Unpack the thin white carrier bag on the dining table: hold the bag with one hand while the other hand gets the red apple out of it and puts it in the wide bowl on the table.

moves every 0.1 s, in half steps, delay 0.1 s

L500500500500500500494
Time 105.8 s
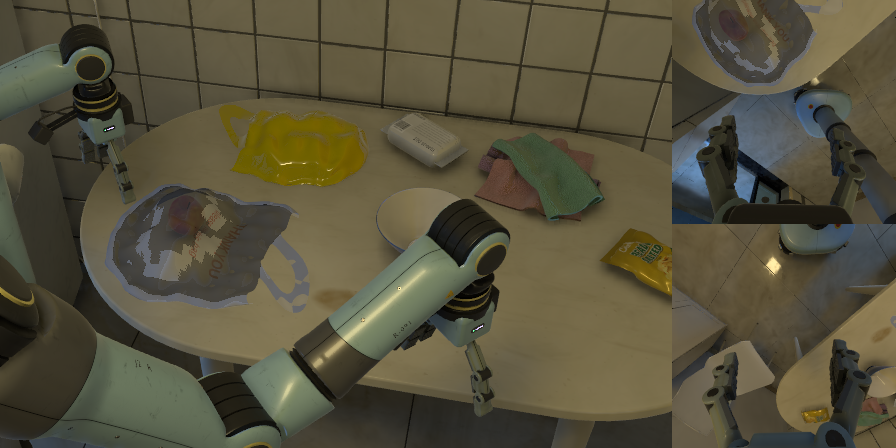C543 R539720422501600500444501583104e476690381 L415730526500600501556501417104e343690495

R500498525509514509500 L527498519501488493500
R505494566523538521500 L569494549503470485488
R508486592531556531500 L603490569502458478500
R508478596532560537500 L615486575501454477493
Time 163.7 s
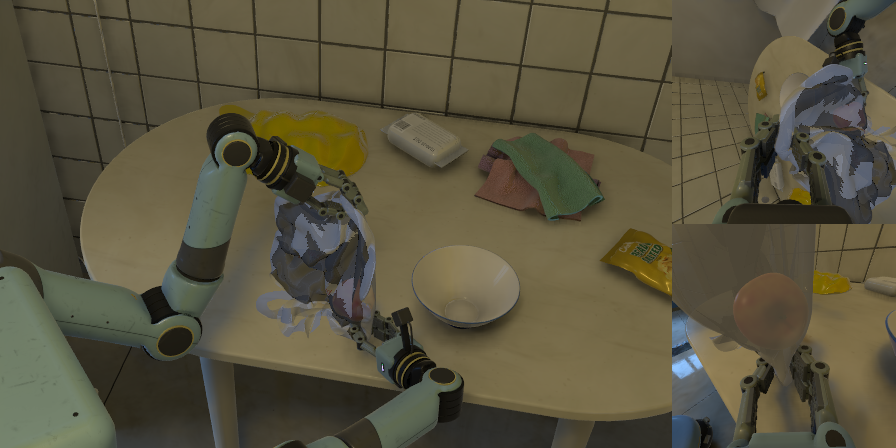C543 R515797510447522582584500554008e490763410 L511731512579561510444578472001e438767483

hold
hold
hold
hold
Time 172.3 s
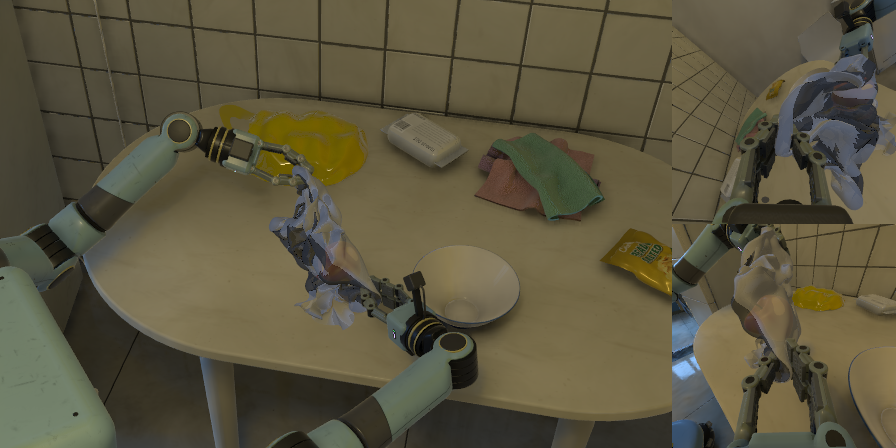C543 R519779513447522582584500555003e491760411 L491750555595526483470566431002e379772522

hold
hold
R513514479497502504500 L496504505498494501500
R513516479495502507500 L502518495493492504500
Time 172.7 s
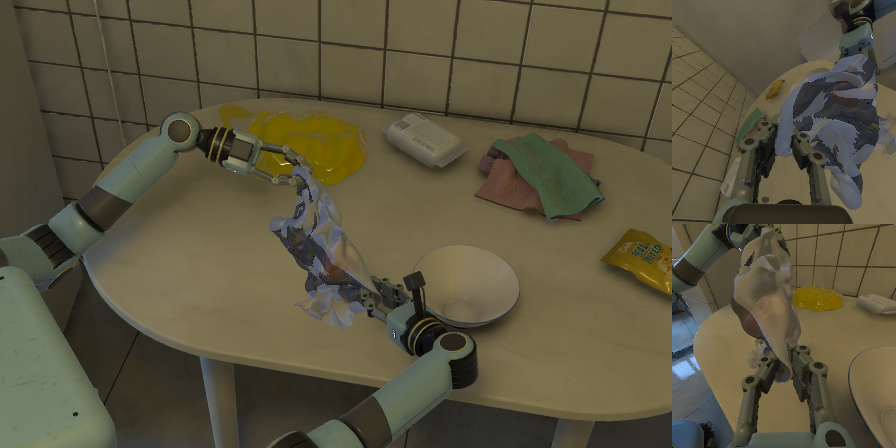C543 R519779513447522582584500555003e491760411 L491751555595526483470565431002e379772522

R512516477491502509500 L504528491491492505500
R509512479492502511500 L502532492489490509500
R507514480487504518500 L497540495477488515500
R508514482483506528500 L496546497465484524500
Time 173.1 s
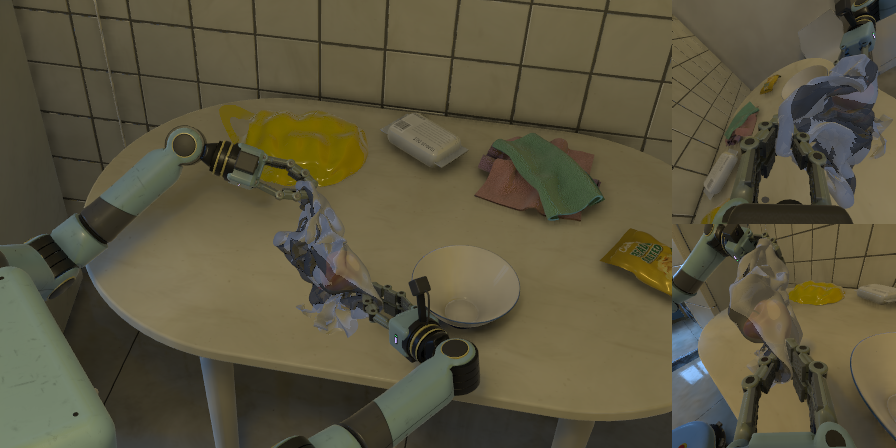C543 R520781511447522582585509553002e492761410 L492758552594530485470557424002e380775519

R508514482481508531500 L496552500458484528500
R508514482481508531500 L494552501457482529500
R505514481481510531500 L493552499456482532500
R506514483481510531500 L493552499456482532500
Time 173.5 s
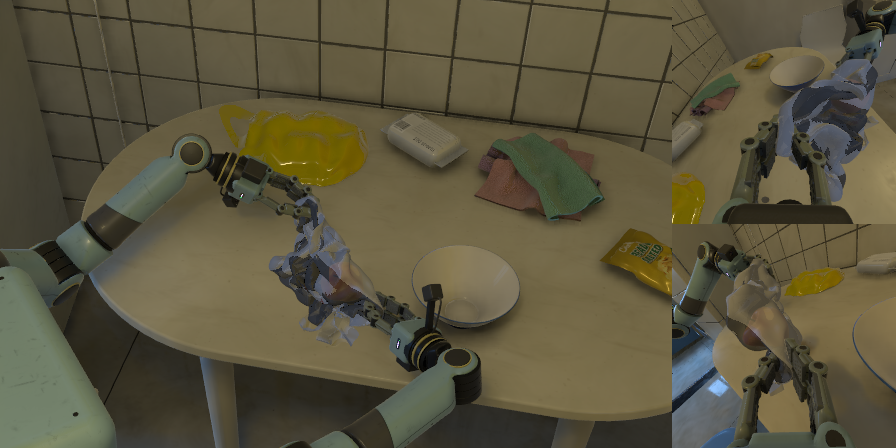C543 R520784508446522581583533545003e492762409 L492768552589542484471526408001e382777517

R506512483483508530500 L495550498456484532500
R507510484483506528500 L496548497456484532500
R506510485483508528500 L497546495456484532500
R507510487483508528500 L499544494456482532500
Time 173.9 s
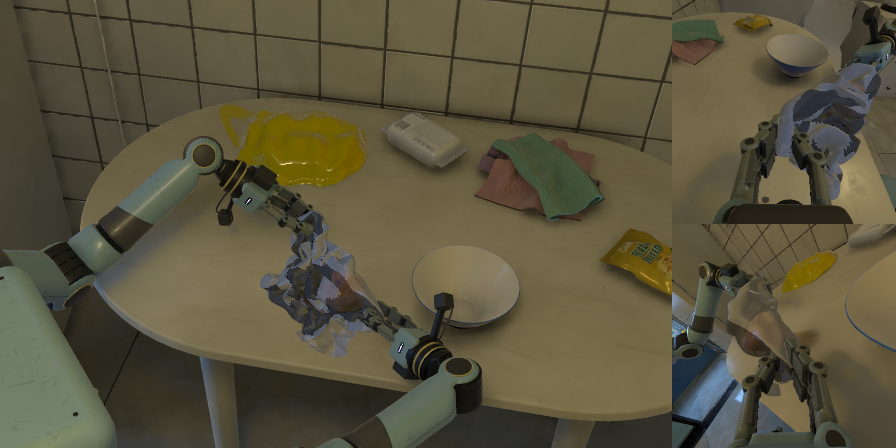C543 R521787506446523581576555535002e492764408 L492778551581554478480490403001e387777516

R505508488483508528500 L499542494456482532500
R506506490485508527500 L501538493458484531500
R504508491490506519500 L501534490459486530500
R505508493495504512500 L501528490461486529500
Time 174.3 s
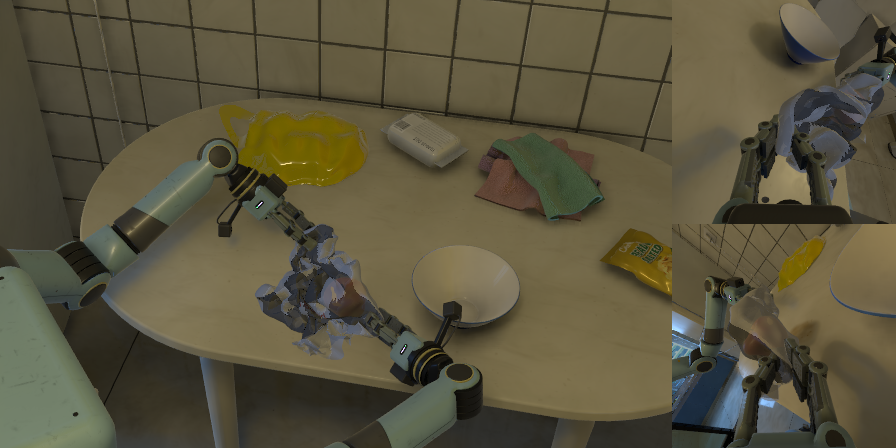C543 R521790505446523581566571524002e492764407 L492786549573561468496457410001e394776515

R506506494498504508500 L504526491463486528500
R504508495498504508500 L504524491465486527500
R503508496 L506522490464486525500
R503508496498502505500 L503520489465488524500
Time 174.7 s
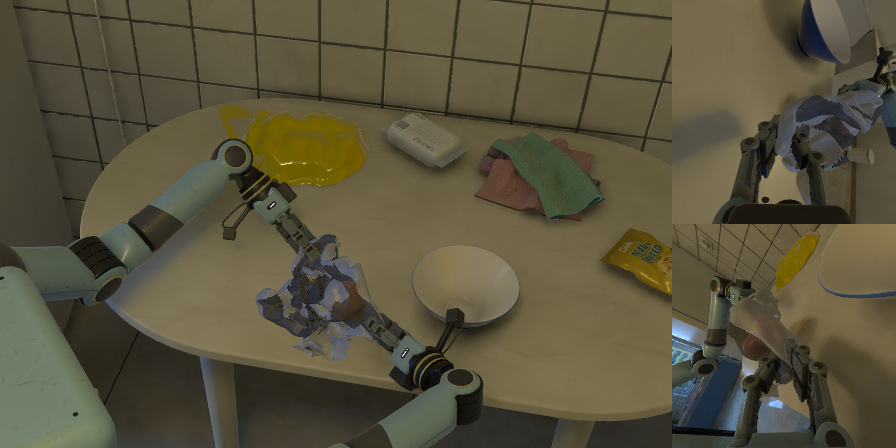C543 R521792505446522581562575520002e493764407 L494792547565563458514435425001e401773516

L501512493478492517500
hold
hold
hold
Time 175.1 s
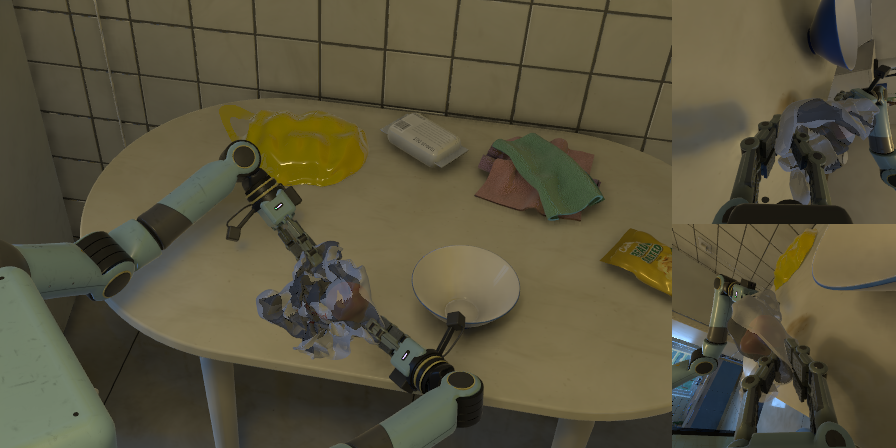C543 R521793504446523581561577519002e493763407 L494794546562563452523428435001e405770516

hold
hold
hold
hold
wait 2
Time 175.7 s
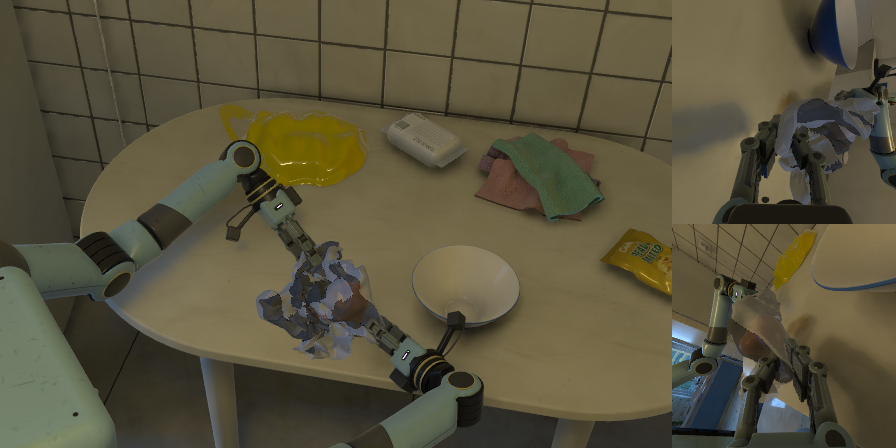C543 R521793504446523581561577519002e493763407 L494794546561563452523428435001e405770516

L499500498498500501512
hold
L498498501
hold
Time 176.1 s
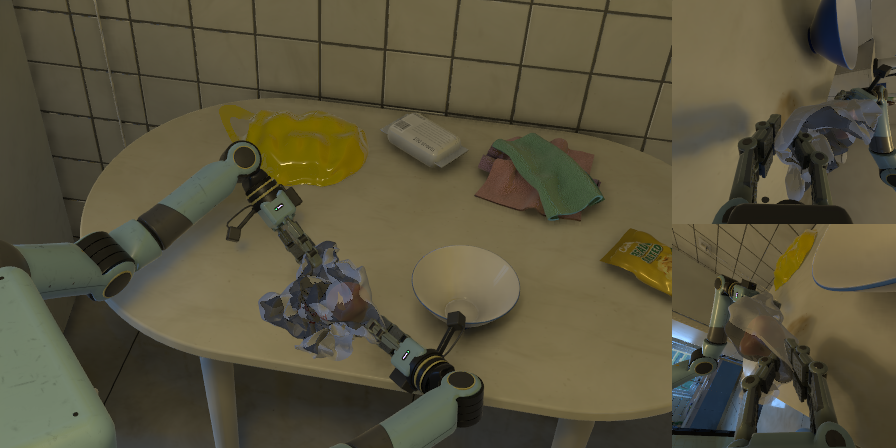C543 R522793504446523581561577519002e493763407 L494794546561563452523427436013e405770516

L500498500501500502513
hold
hold
hold
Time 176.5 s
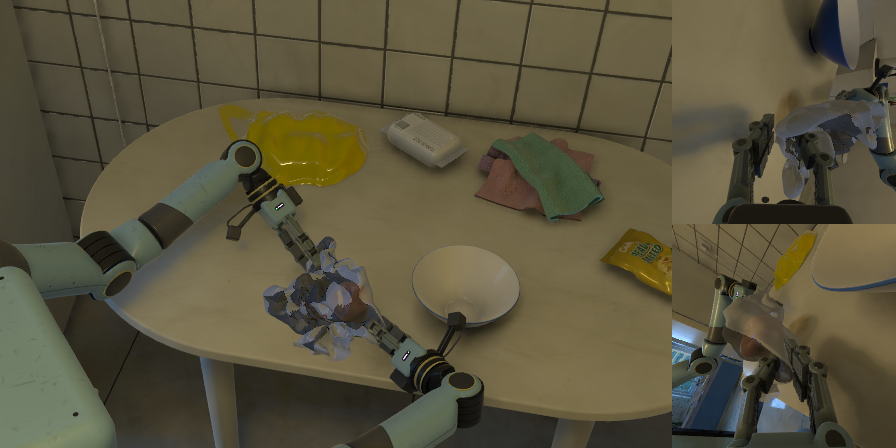C543 R522793504446522582561577519002e493764407 L494794546561563452524428435027e405770516

L499498498501500497513
hold
L497498499500500500500
hold
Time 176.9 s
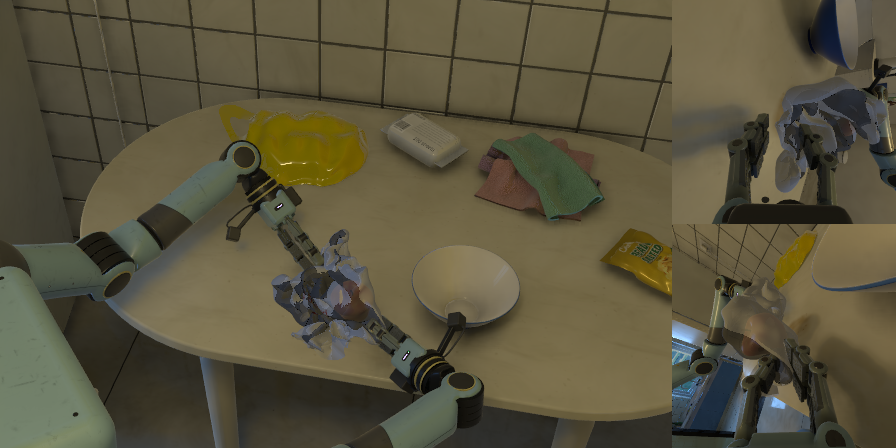C543 R522793504447522582561577519002e493764407 L494794546561563452523428435040e405770516

L497494502500500500506
L489482509
L479470516500500500504
L473462522
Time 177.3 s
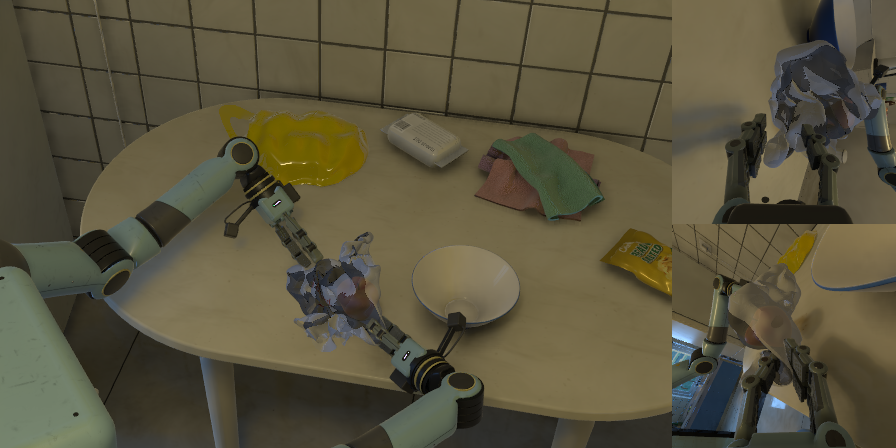C543 R522793504447522582561577519002e493764407 L493792547561563452524428435048e404770517

L475458521503506498504
L483458514512518489500
L492460507522532481503
L503464501529542474500
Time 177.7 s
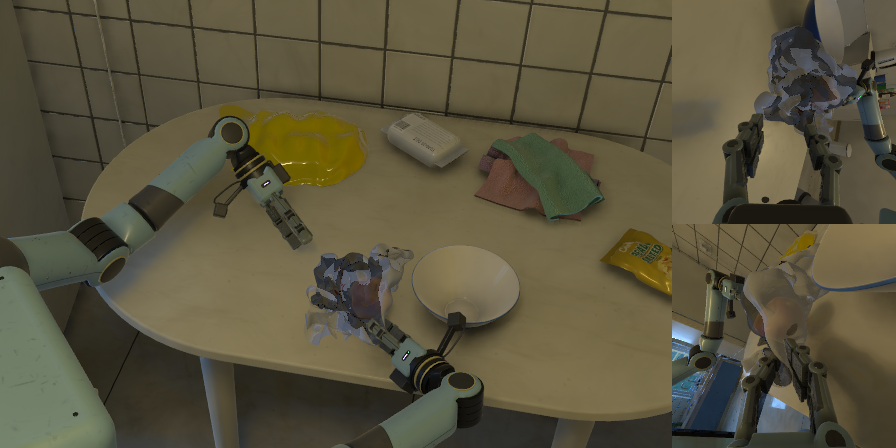C543 R522793504447522582561577519002e493764407 L488784551560563451515431430055e402766520

L510464497533548473504
L510466494534550472500
L510464494534548472504
L510466497534548472500
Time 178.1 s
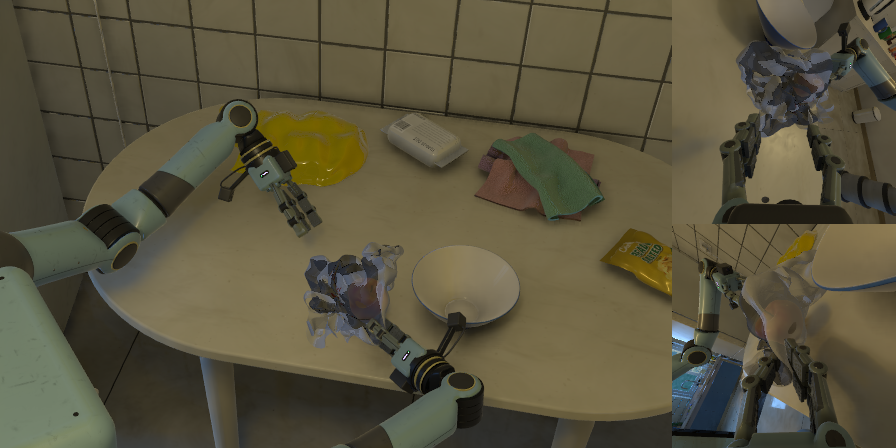C543 R522793504447522582561577519002e493764407 L490777551555564446476450417061e407761522

L511466496534548472503
L510466494534548472500
L510466494534548472504
L510466497534550472500
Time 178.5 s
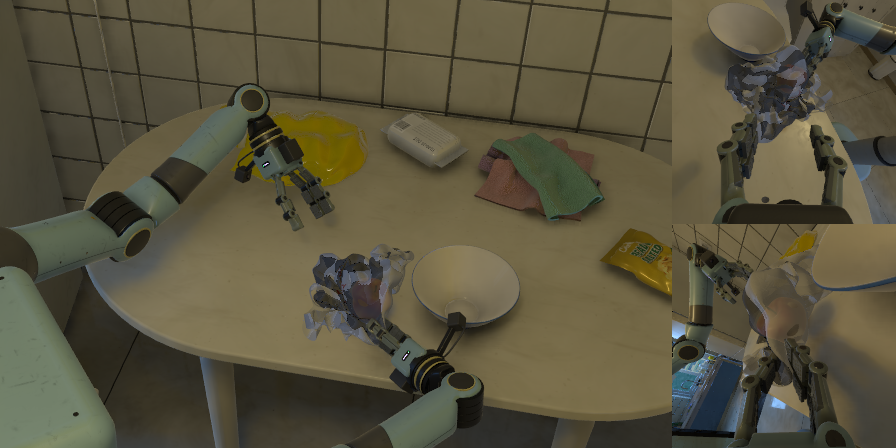C543 R522793504447522582561577519002e493764407 L492770550549566444441478422068e414754523

L510470497530542476500
L505482497518524488500
hold
L498498501
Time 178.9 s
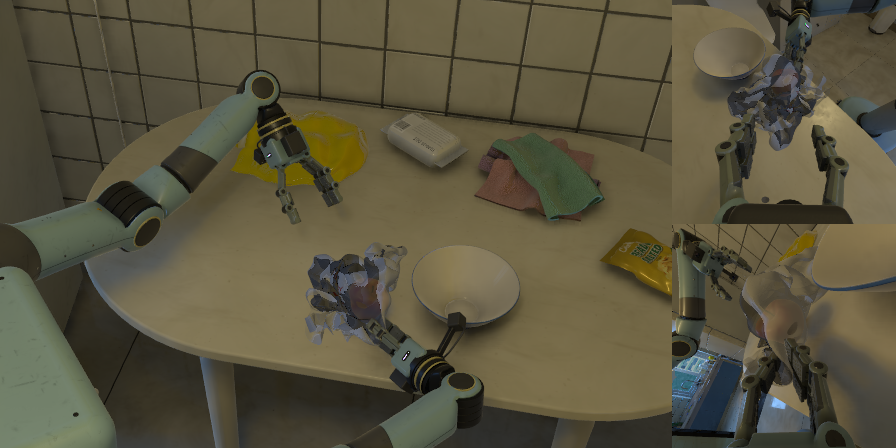C543 R522793504447522582561577519002e493764407 L494765549545570444422500437070e418748523

hold
hold
hold
hold
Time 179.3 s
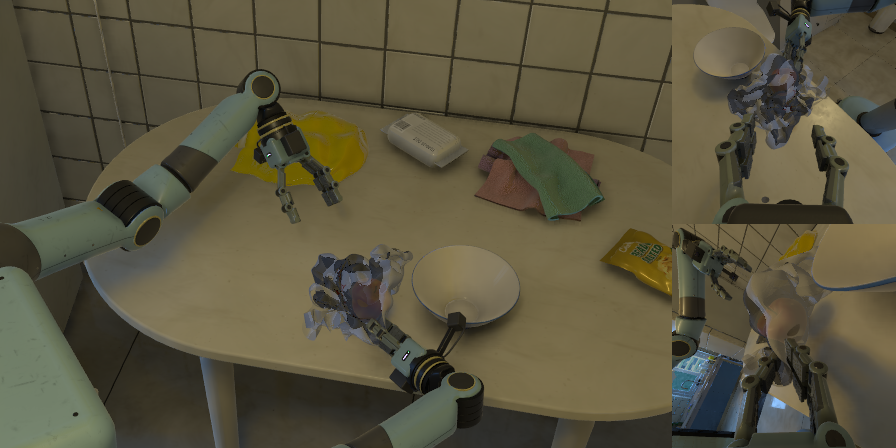C543 R522793504447522582561577519002e493764407 L494765550545570444422499437070e419748523

hold
hold
L513498490496472505500
L528498484491444512497
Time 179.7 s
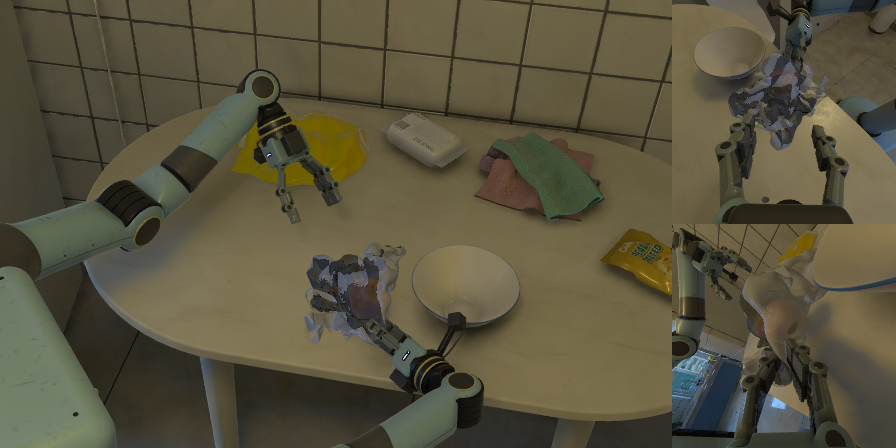C543 R522793504447522582561577519002e493764407 L494765550545570445423499436070e419748523

L532498480489430518500
L532496480488428516500
L532496480488428516500
L532496480488430516500
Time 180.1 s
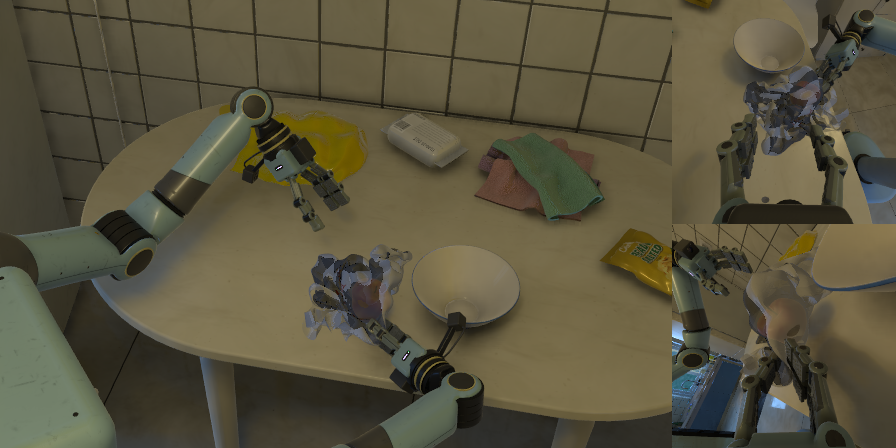C543 R522793504447522582561577519002e493764407 L501765546560573466464487408067e415760518

L532496480488430516500
L530498481490430515497
L528498480491430517500
L529498479489430518500
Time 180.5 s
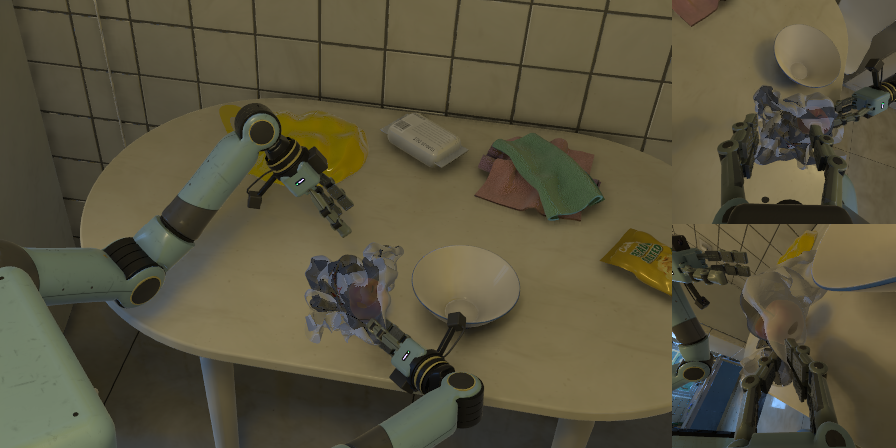C543 R522793504447522582561577519002e493764407 L507765542562578492515478404064e419767509

L529498479489430518500
L529500482489430518500
L523506485491430517500
L521514488492434518497
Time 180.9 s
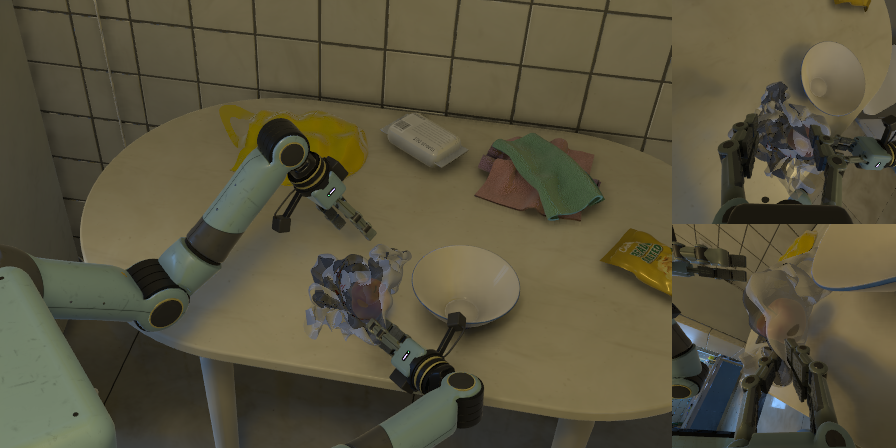C543 R522793504447522582561577519002e493764407 L513765538551585514562475425064e431767497

L518526492494456517497
L518534495497482515500
L514546501500496516500
L512552505500500516500
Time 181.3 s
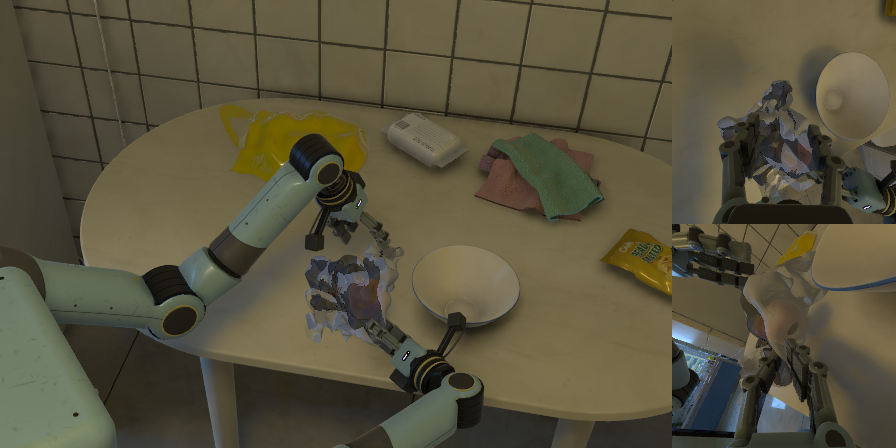C543 R522793504447522582561577519002e493764407 L517771537536591522581481445061e439762489

L510554506499500514500
L508550507498500513484
L505530504
hold
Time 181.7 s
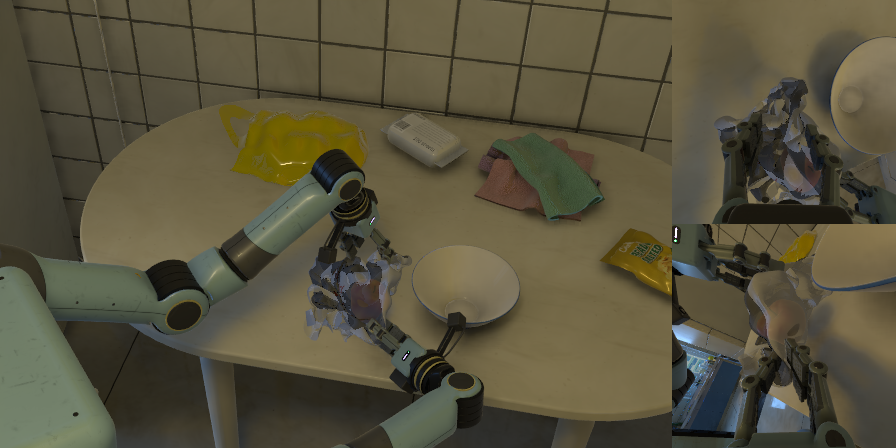C543 R522793504447522582561577519002e493764407 L519781539526594521583489446049e441759489

hold
L499498498500500500485
hold
hold
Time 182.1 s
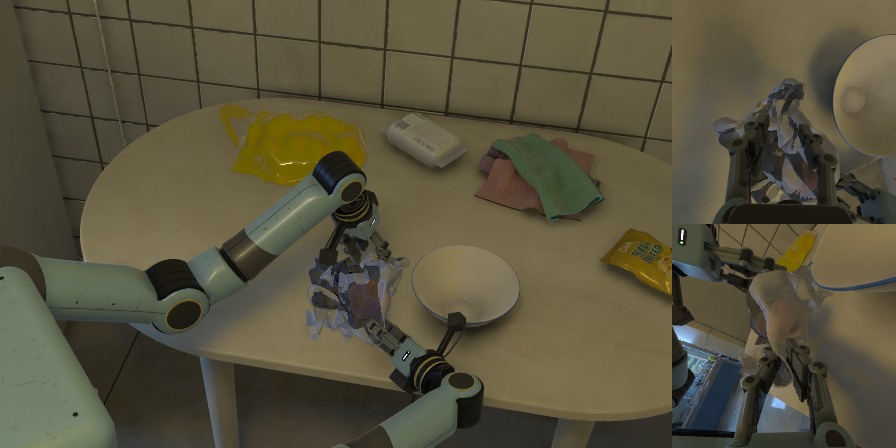C543 R522793504447522582561577519002e493764407 L519782539526594521583489446033e441759489

hold
L500500500500500500485
hold
hold
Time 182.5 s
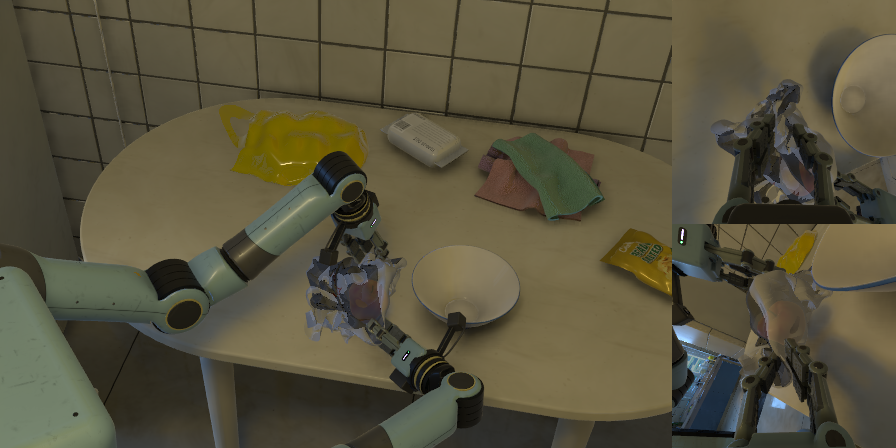C543 R522793504447522582561577519002e493764407 L520782539526594521583489446019e441759489

L497498499
L497498499500500500492
L497500499500500500492
L500500500500500500495
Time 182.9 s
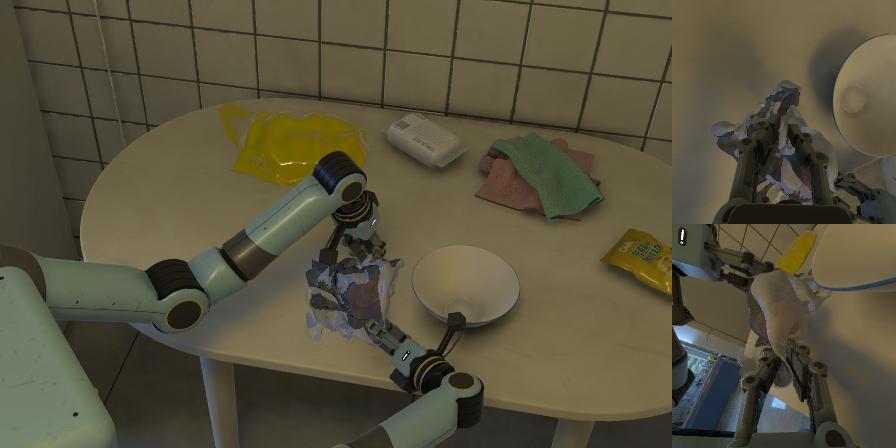C543 R522793504447522582561577519002e493764407 L519782539526594521583489446009e441759489

hold
hold
L499498498
hold
